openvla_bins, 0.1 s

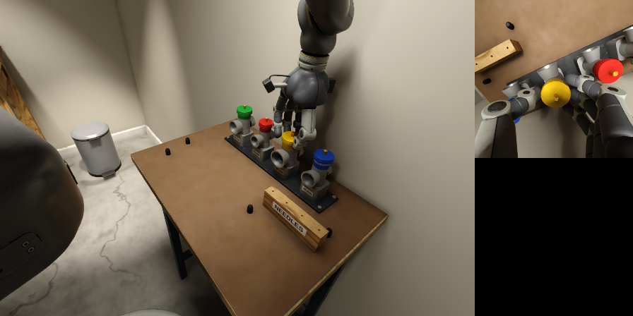R 144 -57 610, -7 78 62, -16 -62 76, 48, tips 0 -33 176, 30 28 177, 0 38 179, -30 29 177. Camera 458, 3 -79 -61

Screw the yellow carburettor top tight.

127 127 129 127 164 156 56 128 128 128 128 128 128 128 128 128 128 128 128
